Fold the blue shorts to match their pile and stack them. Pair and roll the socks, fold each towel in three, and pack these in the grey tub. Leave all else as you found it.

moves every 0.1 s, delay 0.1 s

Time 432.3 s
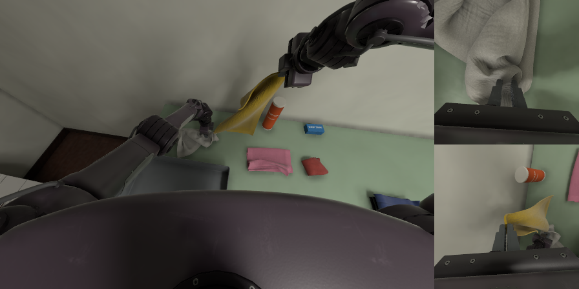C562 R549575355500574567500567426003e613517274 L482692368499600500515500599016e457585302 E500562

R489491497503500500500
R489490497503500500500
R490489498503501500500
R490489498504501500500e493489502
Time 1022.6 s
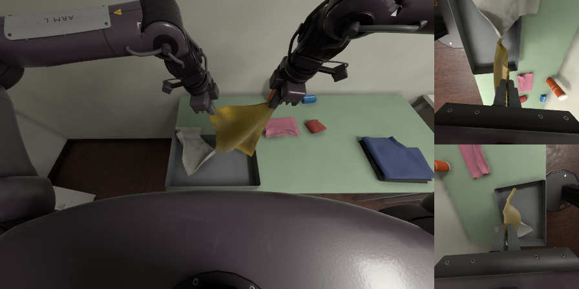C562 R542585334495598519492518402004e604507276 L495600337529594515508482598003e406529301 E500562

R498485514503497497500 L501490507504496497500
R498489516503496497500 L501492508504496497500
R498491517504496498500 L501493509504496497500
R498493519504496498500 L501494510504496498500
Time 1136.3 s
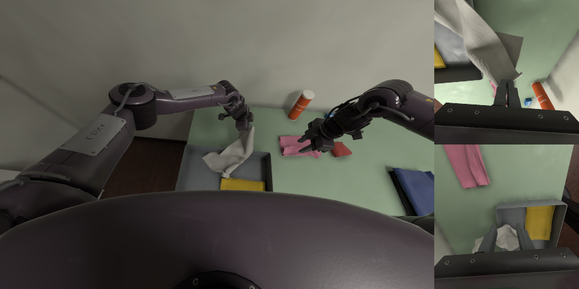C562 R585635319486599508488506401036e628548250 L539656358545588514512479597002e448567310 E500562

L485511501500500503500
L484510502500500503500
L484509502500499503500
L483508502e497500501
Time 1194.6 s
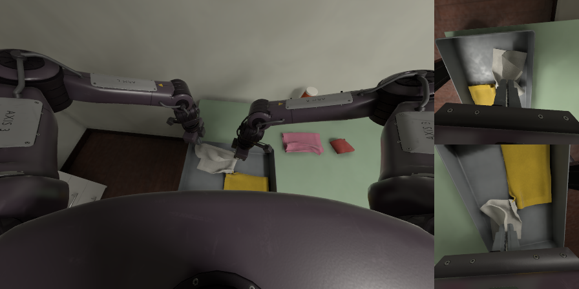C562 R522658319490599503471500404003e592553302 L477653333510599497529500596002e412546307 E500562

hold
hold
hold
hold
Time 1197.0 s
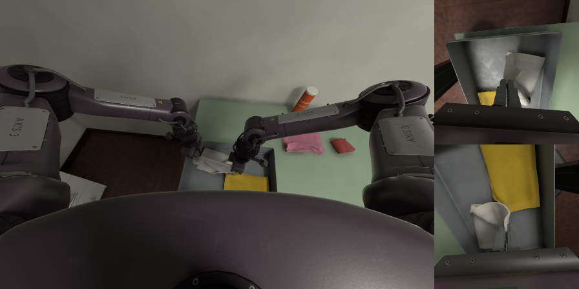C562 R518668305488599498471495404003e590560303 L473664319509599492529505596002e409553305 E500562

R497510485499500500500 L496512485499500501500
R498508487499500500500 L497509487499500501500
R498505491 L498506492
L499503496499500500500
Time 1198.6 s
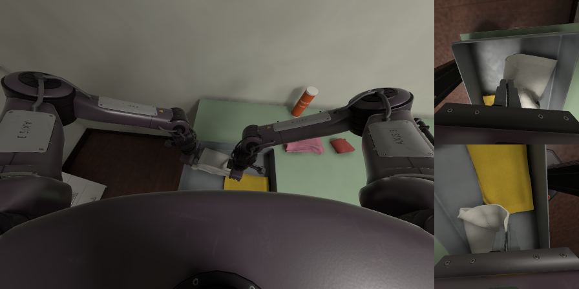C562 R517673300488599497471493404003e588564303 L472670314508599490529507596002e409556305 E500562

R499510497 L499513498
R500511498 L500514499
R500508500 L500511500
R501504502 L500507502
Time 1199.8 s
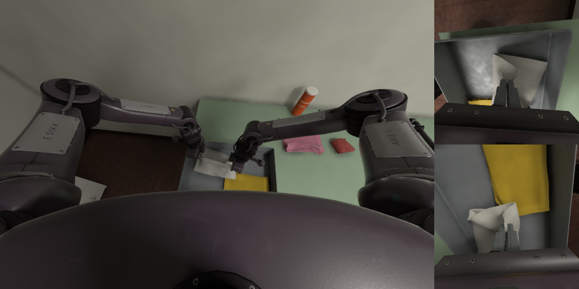C562 R520679312487599496472493404003e587565303 L476679326508599491529507596002e418562308 E500562

R504504511502500499500 L504504513502500499500e511501503
R504504511 L504504514503500499500
R503503509 L503504510
R502502506501500500500 L501503507501500500500
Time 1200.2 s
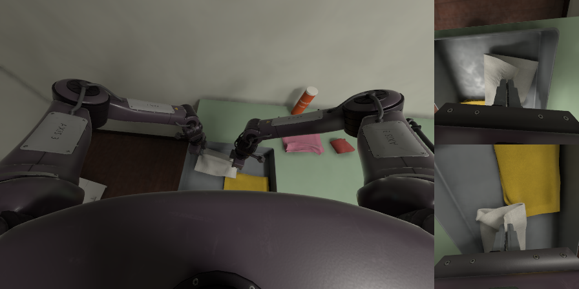C562 R522681317488599498472495404003e586565303 L477681332509599493529504596002e422563308 E500562

L500501503
hold
hold
hold
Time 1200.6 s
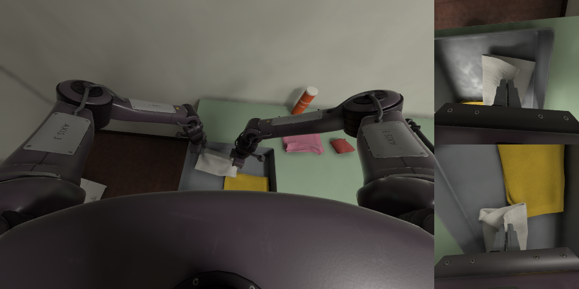C562 R522682317488599499472496404003e586566303 L478682333509599494529503596002e422563309 E500562

hold
hold
hold
hold
R500501502501500500500 L501501502
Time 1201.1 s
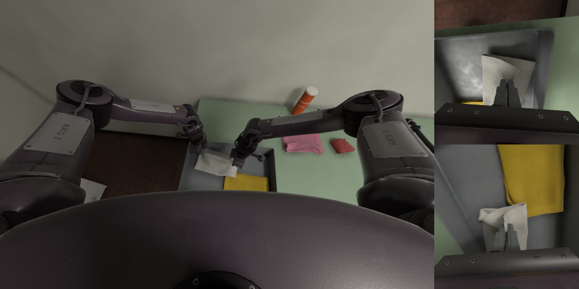C562 R522682317488599499472496404003e586565303 L478682333509599494529504596002e422563308 E500562

R501502506 L502503506501500500500
R501504508502500499500 L502505509
R501505511503500499500 L503507511502500499500
R501506510 L503508511
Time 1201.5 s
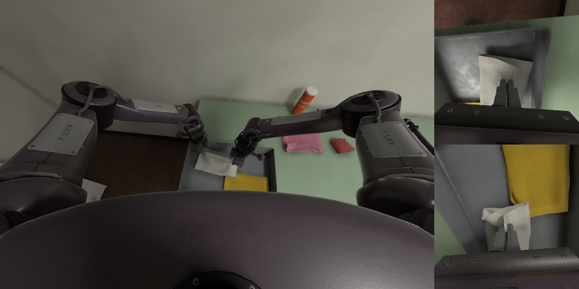C562 R522683321489599501472498404003e585566303 L478684337509599495529502596002e425565309 E500562

R501506509501500499500 L503509510502500500500
R500507508502500499500 L503509508503500500500
R499508508502500499500 L502510507
R497508507501500498500 L502511507502500500500
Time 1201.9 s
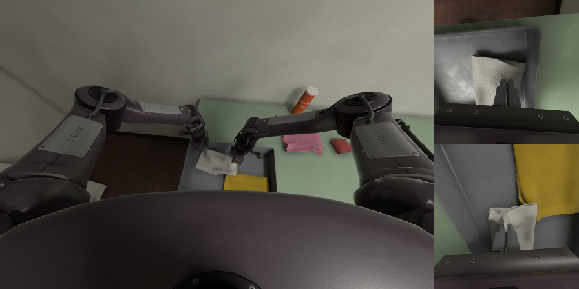C562 R523687325491599504472501404003e582568304 L480688341510599498529499596002e429569308 E500562

R495508507501500498500 L502512507502500500500
R495509507501500498500 L502513506503500500500
R495510506501500498500 L501513505503500500500
R495508504 L501510503
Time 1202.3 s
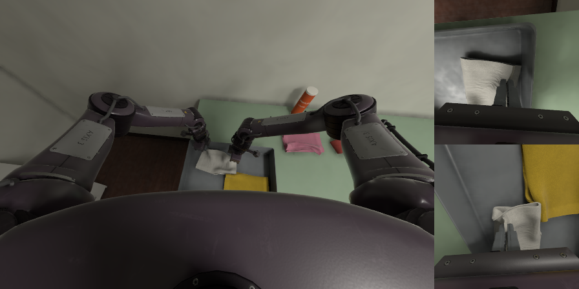C562 R521691329494600505472503404003e576572305 L481694344510600501529496596002e433573308 E500562

R496505501501500499500 L501506501501500500500
R498502500 L500502500
hold
hold
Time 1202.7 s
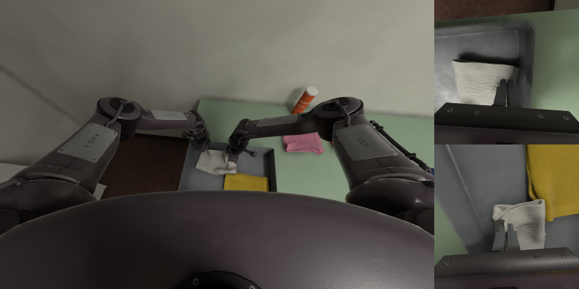C562 R520693330495600505472504404003e574573305 L481697345510599502529495596002e434575307 E500562

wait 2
R499499500 L500500499
R497500500 L500502499501500500500
R495502501501501500500 L500503499
R495502501501501499500 L500503499501500500500
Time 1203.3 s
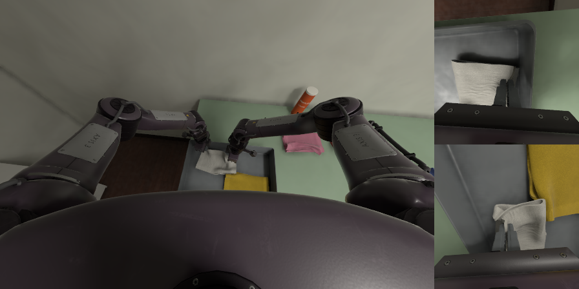C562 R519694330495600506472504404003e573574305 L481697345510599503529494596002e434575307 E500562

R495502501501500499500 L500502500
R496502501 L500502500501499500500
R496502501 L500503500502499500500
R496502500501500499500 L500503499
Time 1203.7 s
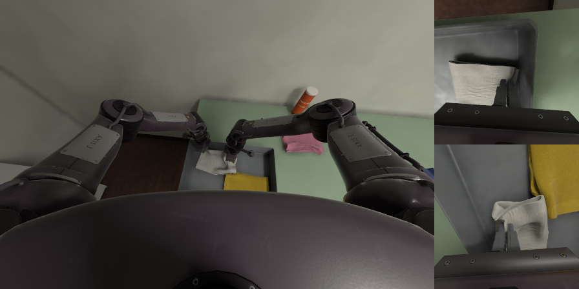C562 R517695331496600507471505404003e571575305 L481699346510599504528493596002e435577307 E500562

R496503500 L499503499
R497503501 L500503499501500500500
R497503502500500499500 L500503499
R497504502e488502502 L500503499
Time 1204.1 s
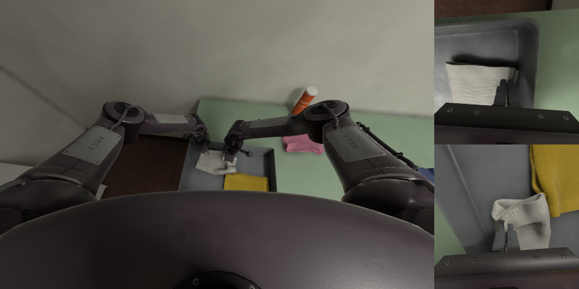C562 R515696332497600507471506404003e568576305 L482701346510599506528492596002e436578306 E500562

R498504501501500499500 L500502500501500500500
R498504501 L500502500
R499504501501501499500 L500502499501500500500
R500505500 L500503499
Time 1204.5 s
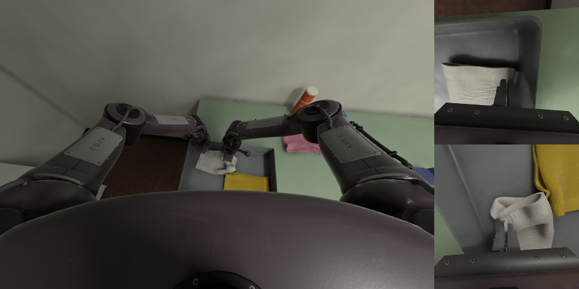C562 R514698333498600508471507404003e565577306 L482702346510599506528491596002e436579306 E500562

R500505500501500499500 L500502499
R500505500 L500502499501500500500
R500504500500500499500 L500502499
R500504501 L500502499
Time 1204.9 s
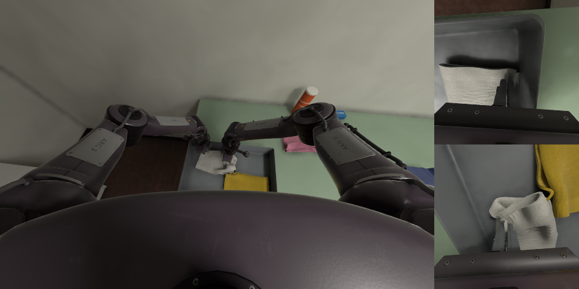C562 R514701334500600508471508405003e563579305 L482703347510599508528490596002e437580305 E500562

R500504500501500499500 L500502499
R500505500501500499500 L500502499
R500505500 L500502499501500500500
R500505500500500499500 L500502499
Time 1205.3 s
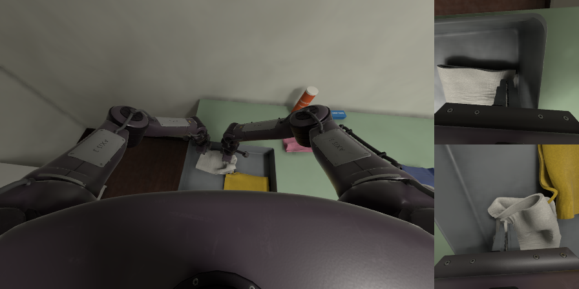C562 R514703334501600509471508405003e561580305 L482704347509599508528490596002e437580305 E500562

R501505500 L500502499
R501505500e496509496 L500502499
R503504500e499509496
R505503499e500506498
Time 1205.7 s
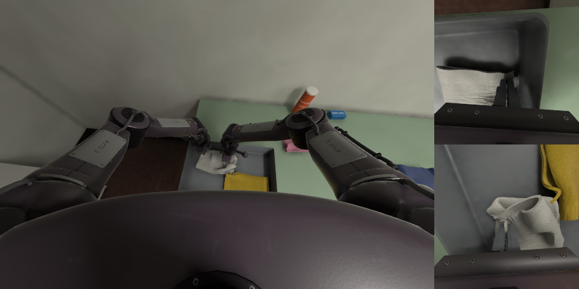C562 R514705335502600508471508405003e560583304 L482705347510599508528489595002e438581305 E500562

R507503499501500499500e501504498 L501500499
R509503499
R509503499
R509503498 L500500499
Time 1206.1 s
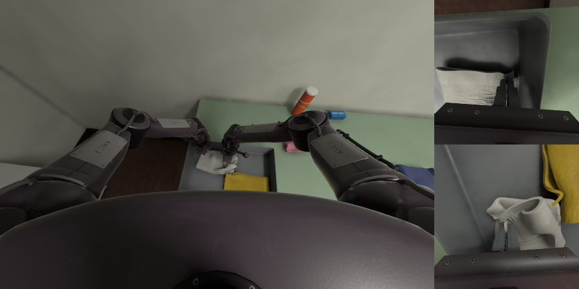C562 R516705335501600509471509405003e563583303 L482705347510599508528489595002e438581305 E500562

R509503498
R510503498 L500500499
R511503497
R510502497
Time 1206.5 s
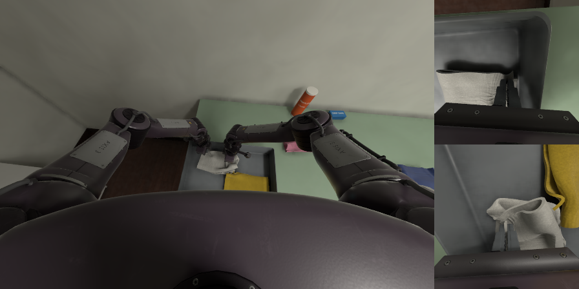C562 R518706335501600509471509405003e565583303 L482706347510599508528489595002e438581305 E500562

R510502497
R510502497
R510502498
R510502498
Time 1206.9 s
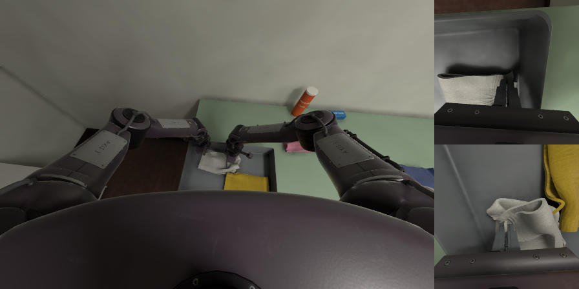C562 R521706334501600509471509405003e567582303 L482706347510599508528489595002e438581305 E500562

R510502497
R510502497
R509502497
R509502497
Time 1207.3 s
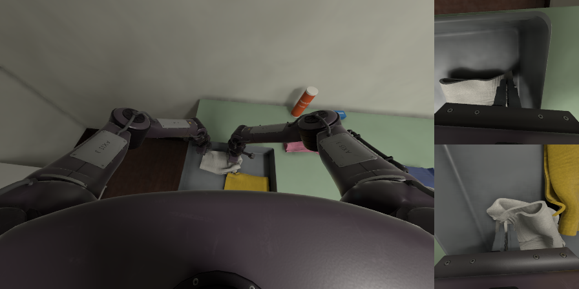C562 R523706334501600509471509405003e569582303 L482706347510599508528489595002e438581305 E500562

R509502496 L501500499
R510502496
R509502496
R509502497
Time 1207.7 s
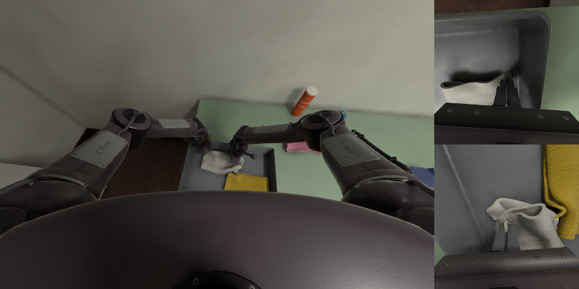C562 R526706333501600509471509405003e571581302 L482706347510599508528489595002e438582305 E500562

hold
hold
hold
hold
R504502497499500499500 L503497498501500500500
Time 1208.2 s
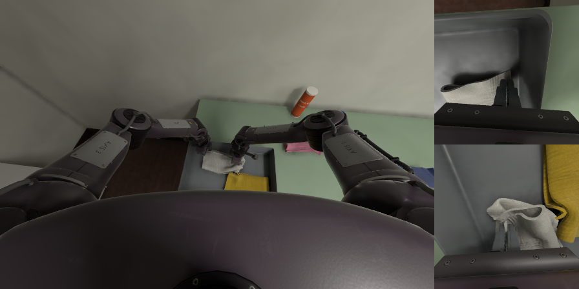C562 R527706333502600509471509405003e572581302 L482706347510599508528489595002e438582305 E500562

L506494497502500500500
R505502497 L508493496503500500500
R505502497499500498500 L510493495503501500500
L512495495503501500500
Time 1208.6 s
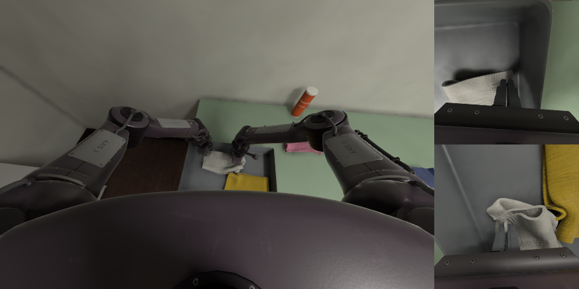C562 R528706332502600508471509405003e572581302 L485703346510599512528486595002e437580305 E500562

L514498495503500500500
L515501495504500500500
L514502496504500500500
L512503496503499500500
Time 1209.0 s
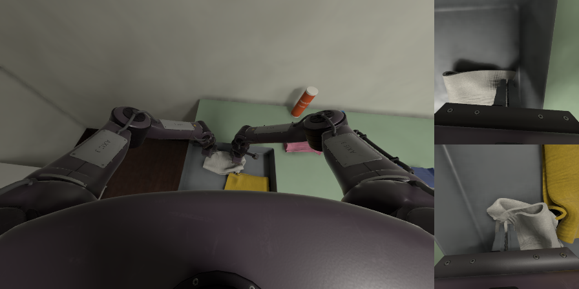C562 R528706332503600508471508405003e571581302 L491704344509598517529481594002e439581305 E500562

L508505497502499500500
L504506498
L501506499
R502503498
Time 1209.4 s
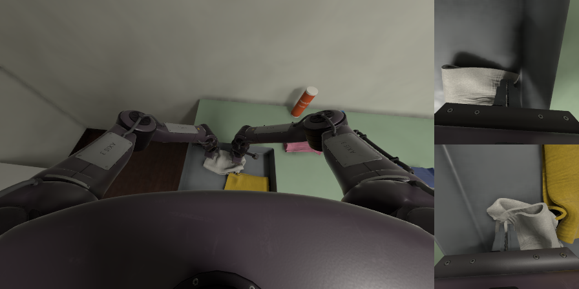C562 R528706332503600508471508405003e571581303 L494706344509598519528479594002e442584304 E500562

L500501499
hold
hold
R502502498 L500501499e500505497
R502501497 L499502499e499507496
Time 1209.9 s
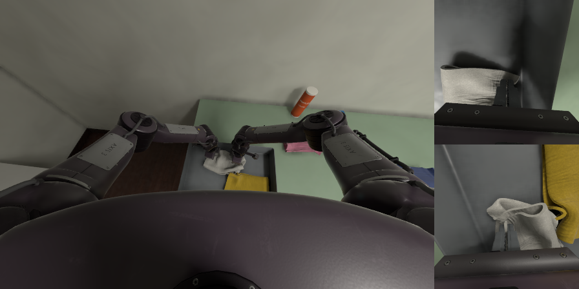C562 R528706333503600508471508405003e571581303 L494706344509598519528479594002e442584304 E500562

R502500497500500500500 L499502499e499507496
R502500497 Le501506497
hold
L499501499
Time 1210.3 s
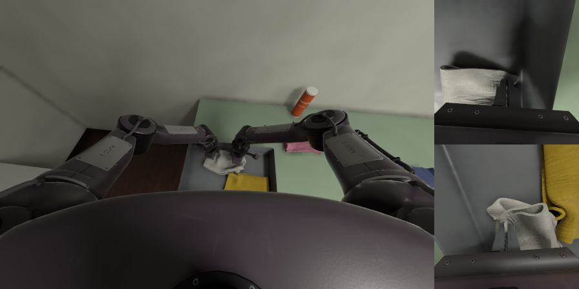C562 R528705332503600508471509405003e572581303 L494707344509598519528479594002e441586303 E500562

hold
hold
hold
L499502499
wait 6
L497502499
L495502500
L493502501
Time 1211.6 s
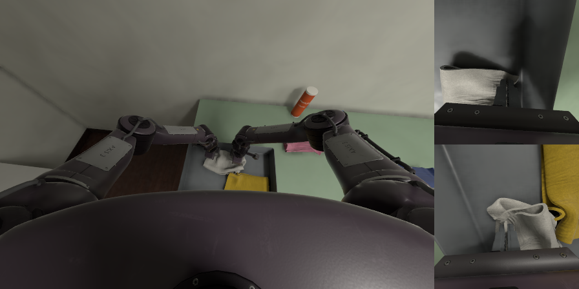C562 R528705332503600508471509405003e572581303 L493707344510598519528479594002e440586303 E500562

L490502501501500501500
L489502501
L489502501
L489502501
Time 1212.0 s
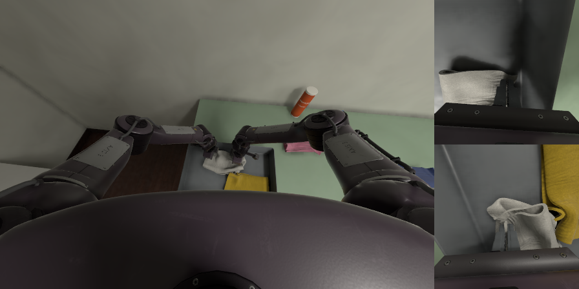C562 R528705332502600508471508405003e572581303 L491707345510598519528479594002e438586303 E500562

L489503501
L489503500
L489503500
L489503501
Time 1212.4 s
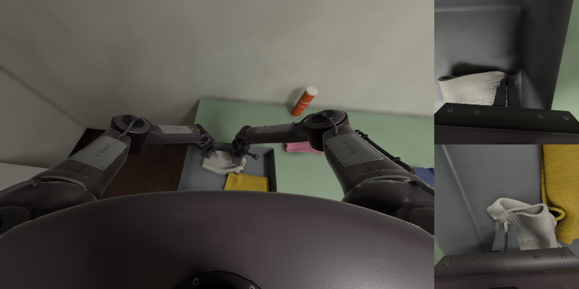C562 R528705332502600508471508405003e572581303 L487707345510598519528478594002e436585303 E500562

L488503501
L488503501
L490502500
L491502500
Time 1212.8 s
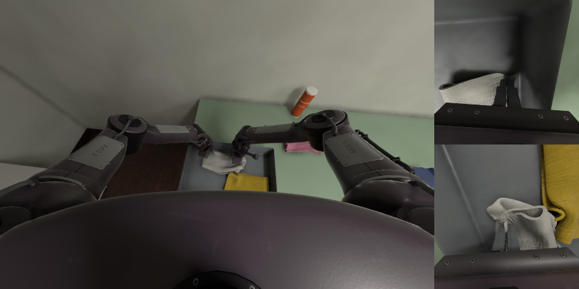C562 R528705332502600508471508405003e572581303 L484708346510598519528479594002e434585303 E500562

L492502500
hold
hold
hold
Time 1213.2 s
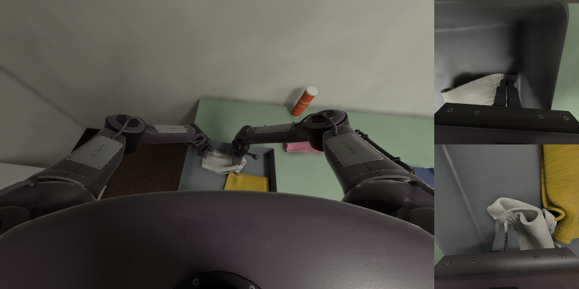C562 R528705332503600508471508405003e572581303 L483708346510598519528479594002e433585303 E500562

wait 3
L496498499
L495494499499500502500
R501502499 L495490499498500502500
R500503499 L496487500498500501500
L497489500498500501500
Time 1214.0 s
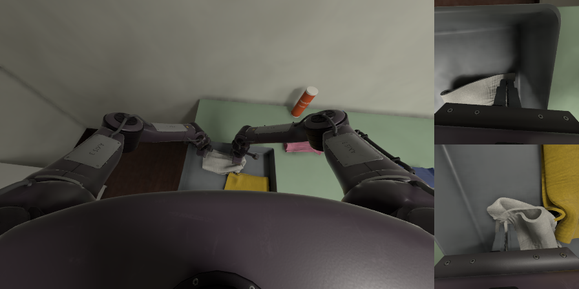C562 R528705332503600508471508405003e571581302 L482705346508598518528481594002e432582304 E500562

L497492499
R501503498
hold
hold
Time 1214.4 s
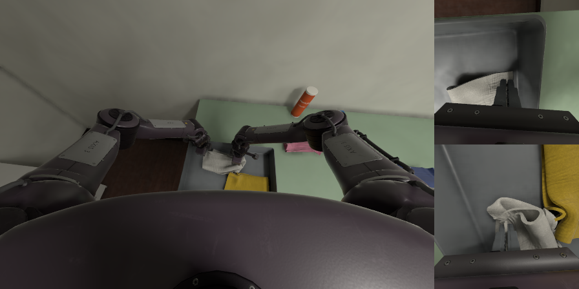C562 R528706332503600508471508405003e571581303 L481702346508598516529482594002e431581304 E500562

R499502499 L499499500
R497503499
R495503500 L499498500499500500500
R493503500
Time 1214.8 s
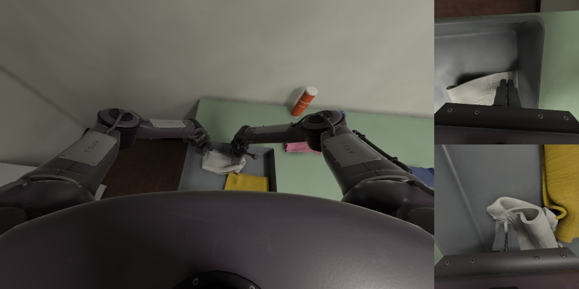C562 R526706333503600508471509405003e570582303 L481702347508599515529483594002e431581305 E500562

R492503500 L499498500
R491503500 L500498500499499500500
R490503500 L500498500
R491503500 L500498499
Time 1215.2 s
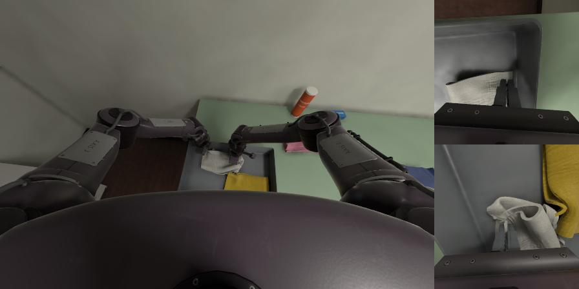C562 R523706334503600508471509405003e567583303 L481701347507599514528484595002e431581305 E500562

R491503501 L499498499499500500500
R491503501 L499497499
R491504500
R491504500e488502500 L499498500
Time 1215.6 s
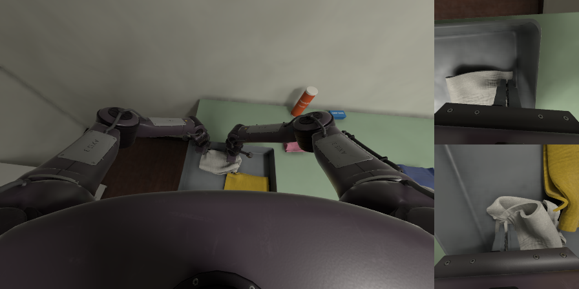C562 R520706335503600508471509405003e564583303 L481700347507599513528485595002e431580305 E500562

R491503500 L499498500499500501500
R491503500 L499498500
R492504499 L500498500
R495504499
